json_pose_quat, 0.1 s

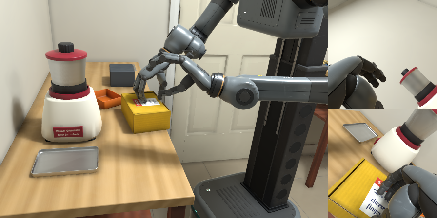R 525 9 84, -4 0 -100, 100 -2 -4, 40, tips 17 18 124, 26 74 124, 6 75 124, -15 76 121. L 578 199 217, 82 -38 -42, -31 31 -90, 60, tips 17 -9 124, 27 -85 125, 6 -85 125, -16 -85 121. Base. Camera 842 870 462, -36 -84 -42, -93 37 5
{"right": {"position": [0.525, 0.009, 0.084], "rotation": [0.016, -0.714, -0.700, 0.014], "gripper": 0.040, "thumb": [0.017, 0.018, 0.124], "index": [0.026, 0.074, 0.124], "middle": [0.006, 0.075, 0.124], "ring": [-0.015, 0.076, 0.121]}, "left": {"position": [0.578, 0.199, 0.217], "rotation": [0.321, -0.399, 0.742, -0.432], "gripper": 0.060, "thumb": [0.017, -0.009, 0.124], "index": [0.027, -0.085, 0.125], "middle": [0.006, -0.085, 0.125], "ring": [-0.016, -0.085, 0.121]}, "base": [0.000, 0.000, 0.000]}

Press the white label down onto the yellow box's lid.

{"right": {"position": [0.525, 0.009, 0.089], "rotation": [0.014, -0.714, -0.700, 0.014], "thumb": [0.017, 0.018, 0.123], "index": [0.026, 0.075, 0.124]}, "left": {"position": [0.579, 0.199, 0.216], "thumb": [0.017, -0.008, 0.124]}}
